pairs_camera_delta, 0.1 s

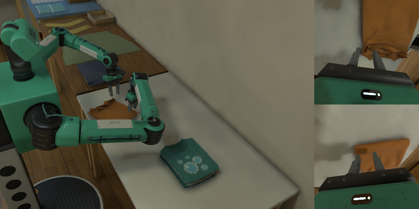R -141 20 1545, -24 73 64, -59 41 -70, 36. L -256 -68 1646, 5 91 42, -74 31 -60, 36. Base. Camera 1045, 4 -79 -61

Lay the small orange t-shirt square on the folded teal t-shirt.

R: position x=+1 y=-1 z=+16 rotation rx=-1.4 ry=+2.4 rz=+3.7 | L: position x=+2 y=+11 z=+3 rotation rx=-0.3 ry=-3.9 rz=-1.6 | base forward=+0 left=+0 turn_left=+0.0
